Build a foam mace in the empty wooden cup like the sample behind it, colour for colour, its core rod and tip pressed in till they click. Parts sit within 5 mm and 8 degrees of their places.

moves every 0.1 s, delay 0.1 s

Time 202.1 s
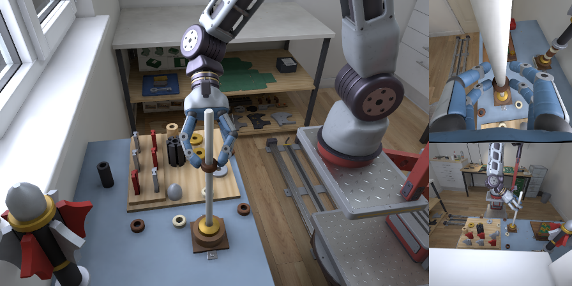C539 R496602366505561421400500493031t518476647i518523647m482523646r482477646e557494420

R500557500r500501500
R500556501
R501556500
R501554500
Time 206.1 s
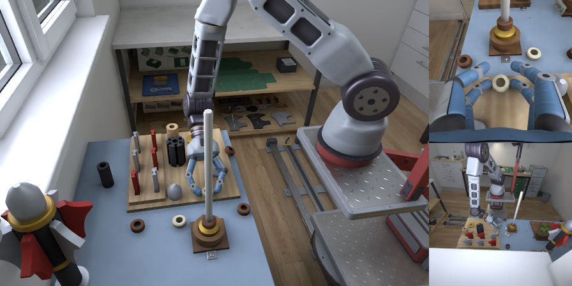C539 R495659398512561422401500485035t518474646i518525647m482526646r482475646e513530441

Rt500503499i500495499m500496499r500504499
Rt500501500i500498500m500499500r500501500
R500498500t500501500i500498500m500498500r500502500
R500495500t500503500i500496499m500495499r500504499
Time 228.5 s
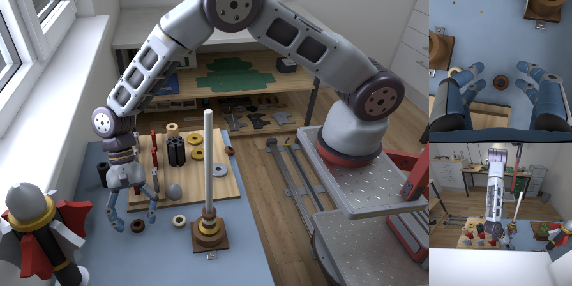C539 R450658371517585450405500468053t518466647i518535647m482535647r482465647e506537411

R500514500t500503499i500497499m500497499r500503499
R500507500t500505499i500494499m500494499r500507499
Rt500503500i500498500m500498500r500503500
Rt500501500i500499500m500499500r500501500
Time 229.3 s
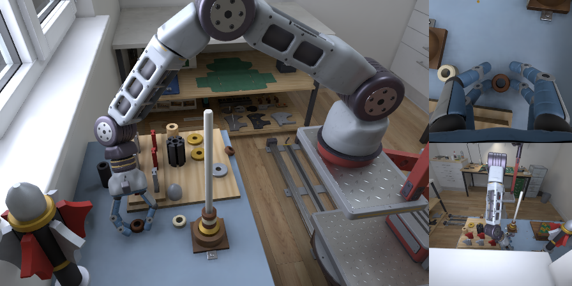C539 R450663371517585450405500468029t518477646i518522645m482524646r482476646e504541410

R500489500i500499500
R500480500
R500475500
R500476500
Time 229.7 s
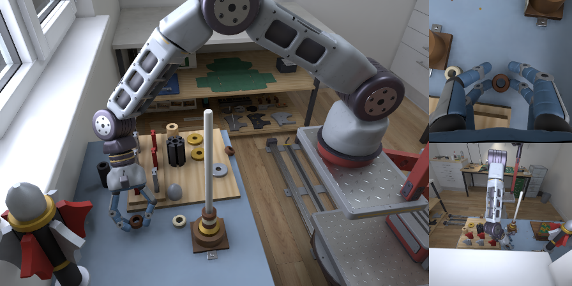C539 R450658371517585450405500468027t518478645i518521645m482524646r482477646e505538411

R500483500
hold
Rt500499501i500503501m500500501r500499501
hold
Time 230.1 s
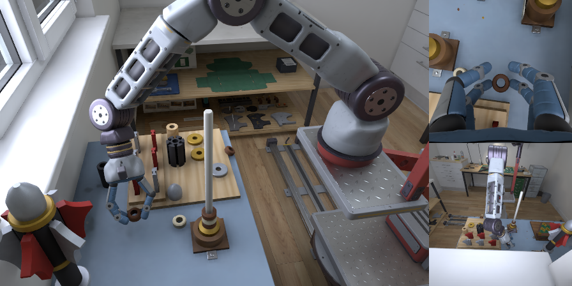C539 R450651371517585450405500468027t518478646i518521645m482524646r482477646e508534411

Rt500499501i500502501m500500501
hold
R500499500
R500494500
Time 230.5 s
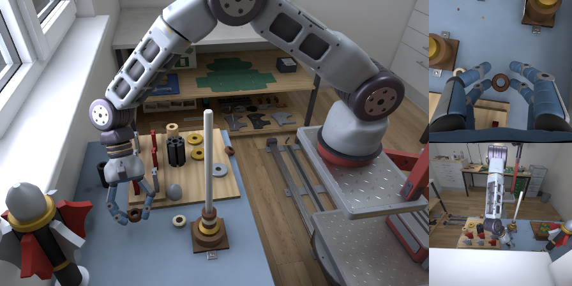C539 R450651371517585450405500468031t518477647i518524646m482524647r482475647e508534411

R501487500
R505476501500501500500
R509466503r500501499
R514457505500502500500
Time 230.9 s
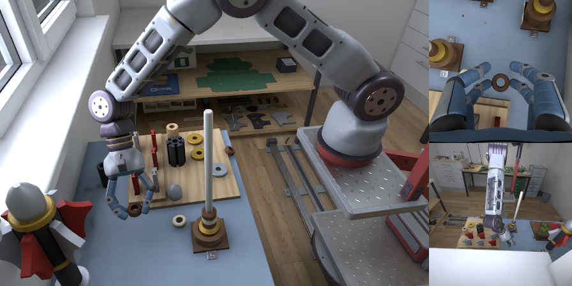C539 R451644371516585450405500469031t518477647i518524646m482525647r482475647e511531411

R518452507499503499500r500502499
R522450509499503499500
R524452510499503500500m500499499
R526452510499503500500
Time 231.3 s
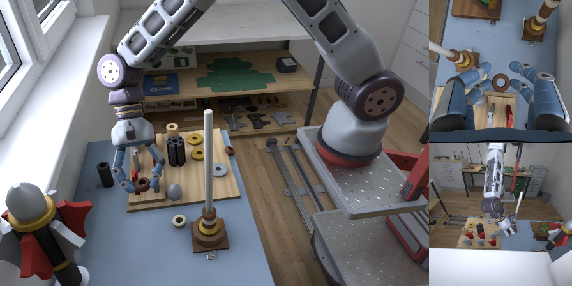C539 R459624374514584448404500473031t518477647i518524646m482525647r482476646e523516414

R526453511499503499500m500498499
R526454511499503499500
R527454510499503499500
R527453509499503499500r500502500
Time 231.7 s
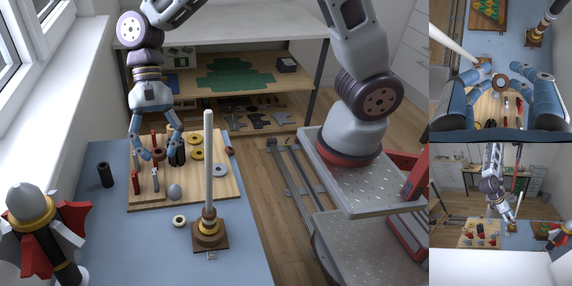C539 R470604379512584446403499478031t518477647i518524646m482524646r482476646e540503418

R527453508499503499500
R528453506499504499500m500498500
R529453504499505499500
R529454500499505500500
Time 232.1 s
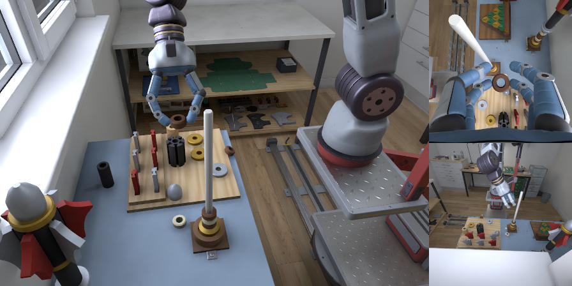C539 R482584382509583445401500483031t518477647i518524646m482524646r482476647e559494420

R529456496500505500500
R526461490500505499500
R522469485499505499500r500501500
R514482485
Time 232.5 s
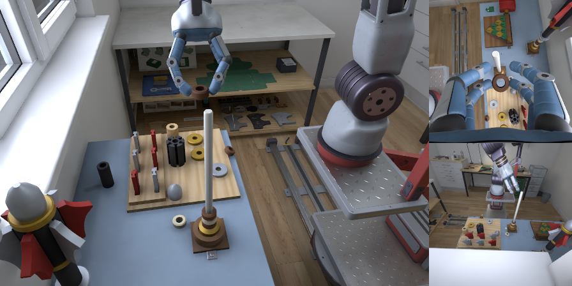C539 R493567379505583444400500491031t518477647i518524646m482524647r482476647e579488421

R507492487500502500500
R502499492
hold
hold
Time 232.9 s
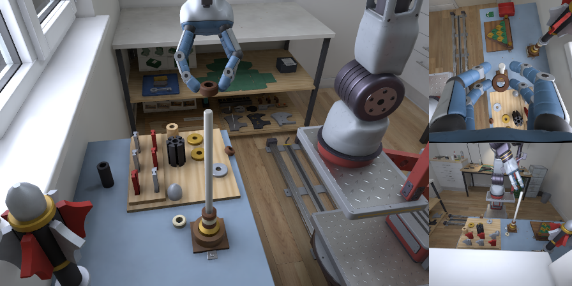C539 R497563374503582443400500494031t518477647i518524646m482524647r482476647e585488421

Rr500502500
hold
hold
hold
R499500491499500500500
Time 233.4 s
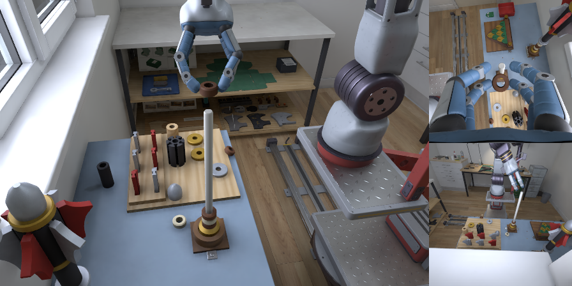C539 R496564375503582443400500494031t518477647i518524646m482524647r482476647e585488421

R499501482
R499503479499500500500
R500504481
R500506487499500500500r500501499
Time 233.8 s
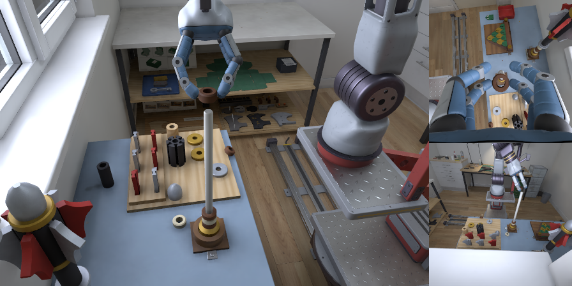C539 R496564369503582443400500494031t518477647i518524646m482524647r482476647e584488420

R501506492
R500507497499500500500
R500509499
R500512501
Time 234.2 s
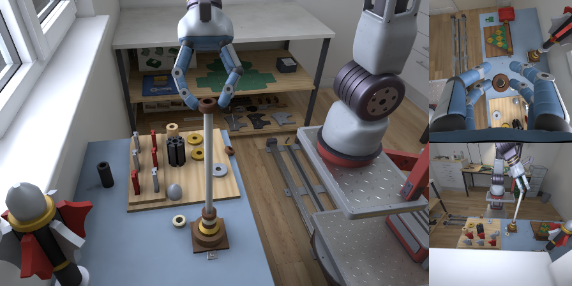C539 R496567365504581442400500494031t518477647i518524646m482524647r482476646e582488419

R500514501499500500500
R499520501494500499500
R500525502489500499500
R500529504484500499500
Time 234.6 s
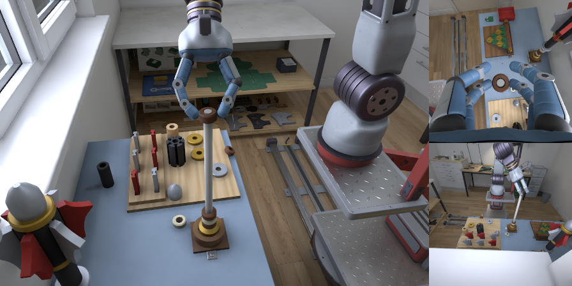C539 R496573365504579439400500494031t518477647i518524646m482524647r482476646e580488419

R500532504483500499500r500501500
R498541503487500499500
R500547502492500500500
R500552501
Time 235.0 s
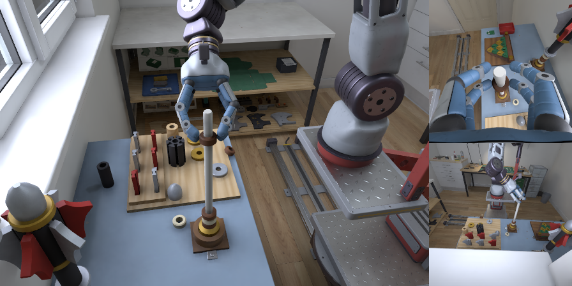C539 R496586366505564423400500493031t518477647i518524646m482524647r482476646e568491420

R500554500m500499500
R500555499
R500554500
R500554500
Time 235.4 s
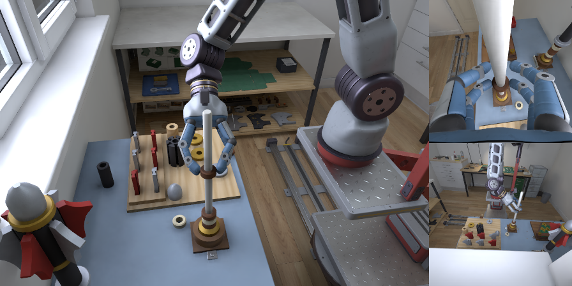C539 R496609366505561421400500493031t518477647i518524646m482524647r482476646e551497419

R500552500
R500543500
R500532500
R500520500
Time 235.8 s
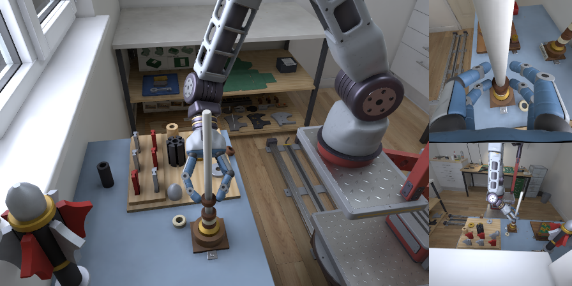C539 R496630366505561421400500493031t518477647i518524646m482524647r482476646e534507418

R500512500
hold
hold
hold
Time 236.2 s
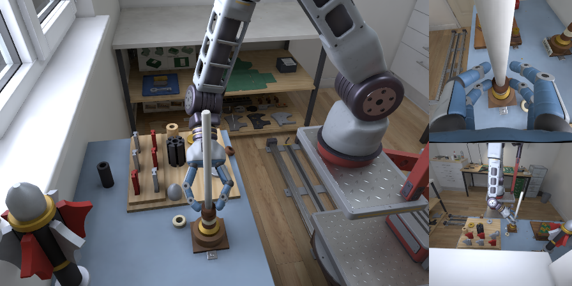C539 R496636366505561421400500493031t518477647i518524646m482524647r482476646e529511417

R500500500
Rt500498500i500502500m500501500r500500501
R500501500t500495500i500505500m500505499r500496500
R500501501t500492500i500508500m500510499r500491500
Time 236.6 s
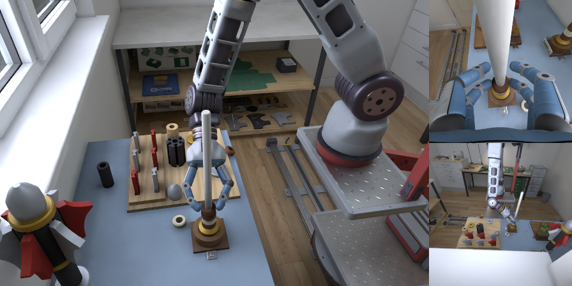C539 R496636366505562421400500493032t518476647i518524646m482524647r482476647e529511417

R500498504t500490500i500510500m500511500r500489500
R500493509t500489500i500511500m500512501r500488500
R499486517t500489500i500512500m500511501r500488500
R498482523500499500500m500508500
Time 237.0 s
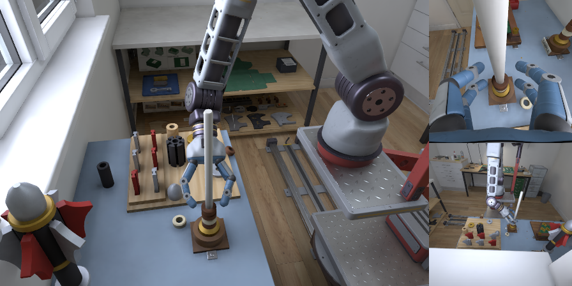C539 R496634368505561421400500493057t518463647i518536647m482537647r482464647e530510419

R494485521502494500500
R490494515504487500500
R485504508507479502500
R483512503509473503500
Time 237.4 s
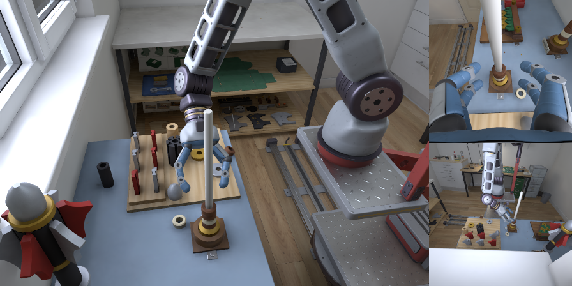C539 R493630376514565425402500481069t518458647i518542646m482543647r482457647e533508423

R481517498510469504500
R481519497510469505500
R482521496510469506500
R483523495509470507500
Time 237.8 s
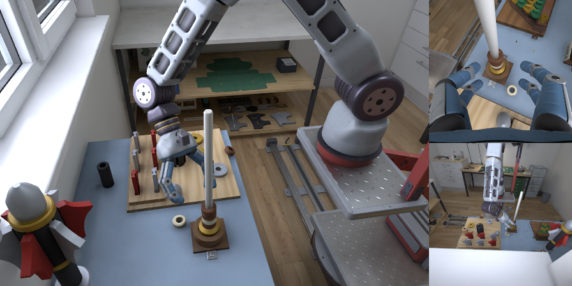C539 R486637377539576447419500441069t518458647i518543646m482543647r482457647e523516416

R484525495507474508500
R487526496505479507500
R492521497503486505500
R497515498502493502500
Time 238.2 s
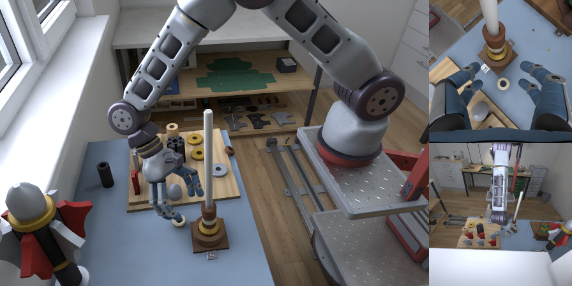C539 R480648376546584470445500416069t518458647i518543646m482543647r482457647e515526407

R499507500501498501500
hold
R500500500
hold
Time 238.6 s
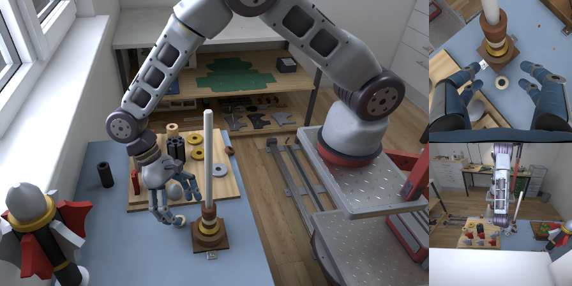C539 R479651375545585473448500414069t518458647i518543646m482543647r482457647e513528405

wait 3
R499507500t500504500i500496500m500497500r500503500
R498516500t500507500i500493500m500493500r500507500
R498522500t500510500i500490500m500490500r500510500
R499523500t500511500i500489500m500489500r500511500
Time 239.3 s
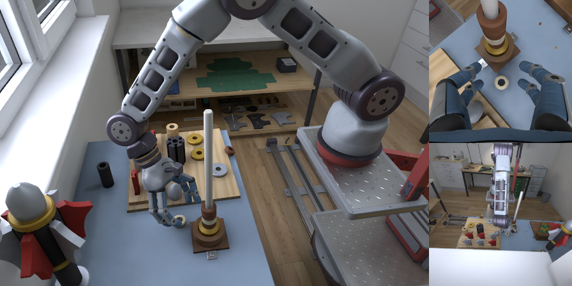C539 R479654375545585473448500414062t518461647i518540646m482540647r482460647e512530405

R499519500t500511500i500488500m500488500r500512500
R500514500t500505500i500495500m500490500r500506500
R500507500t500505500i500495500m500495500r500506500
Rt500503499m500498499r500503499
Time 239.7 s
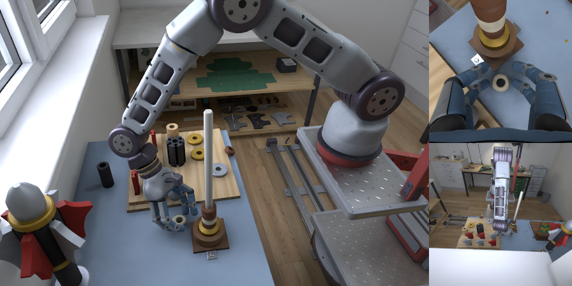C539 R478662375546585473448500414038t518474647i518527647m482527647r482472647e508536404

Rt500505499i500494499m500496499r500506499
Rt500501500i500498500m500498500r500502500
Rt500502499i500497499m500496499r500504499
R500499500t500499500i500501500m500499500r500501500
R500497500
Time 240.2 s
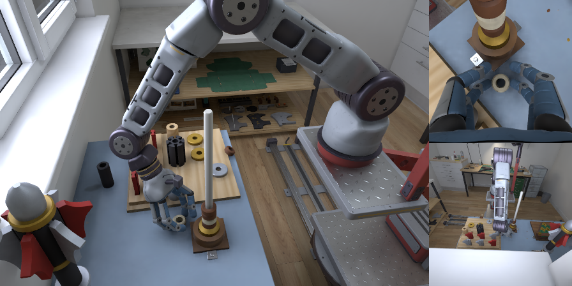C539 R478662375545585473448500415030t518478646i518523646m482524646r482475647e508536404

R500489500t500498501i500501501r500501500
R501480500r500502500
R501475500
R500476500m500498500
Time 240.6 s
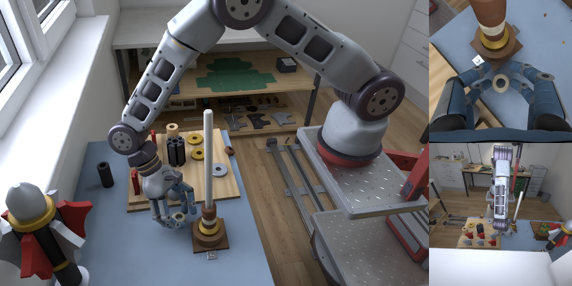C539 R478658375545585473448500415032t518476646i518524647m482525646r482475647e510533405

R499484500
R500493500
Rm500498500r500502499
hold
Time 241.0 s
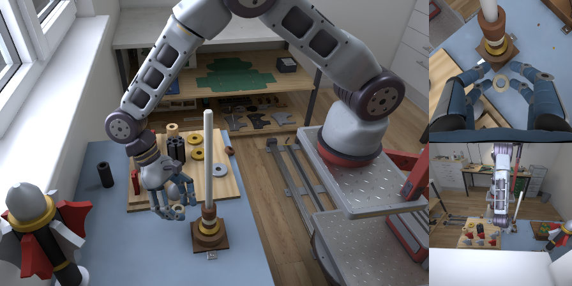C539 R478651375545585473448500415032t518476647i518524647m482524647r482476647e513529405

hold
Rr500502500
R500499500m500497500
R500494500
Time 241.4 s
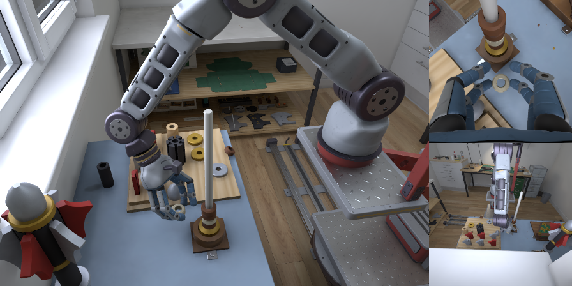C539 R479651375545585473448500415032t518476647i518524647m482524647r482476646e513529405

R501487500500501500500
R502475500500503500500
R505464501500506500500m500498499
R509454503500510500500
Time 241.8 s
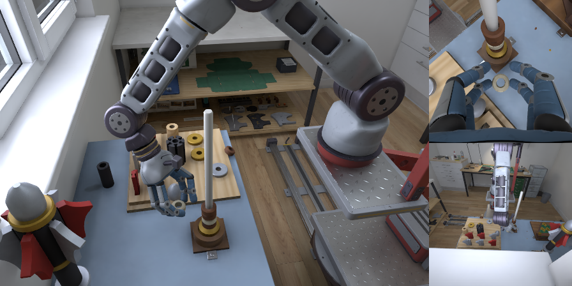C539 R479646375545585472446500416032t518476647i518524647m482524647r482476647e516525406

R511449504500513500500r500503499
R513446505500516499500m500498499
R513446506500517499500
R513446506499517499500
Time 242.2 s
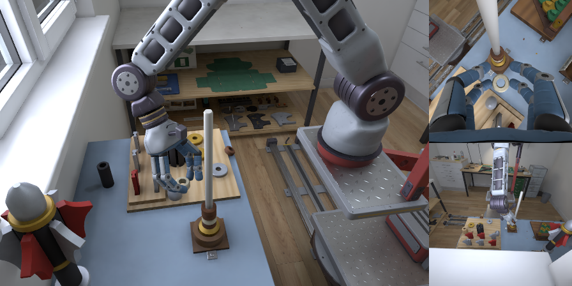C539 R483625376539585464432500427032t518476647i518524647m482524647r482476647e530511411

R512446506499518499500
R511446506499518499500m500498499
R511446506500518500500
R511446505500518500500
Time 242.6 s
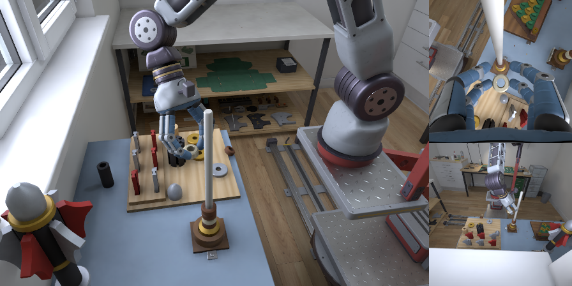C539 R488602379528584454415500447032t518476647i518524647m482524646r482477646e549498417

R511446503499519499500
R509448501499519499500
R510450499500518499500r500502500
R510456494500517500500m500498500
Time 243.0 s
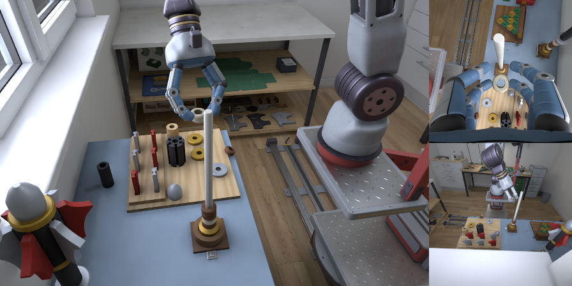C539 R492579380515584448404500472032t518476647i518524647m482524646r482477646e569490420

R509465490500514500500
R507479487499509500500
R504490488499505500500
Rr500501499
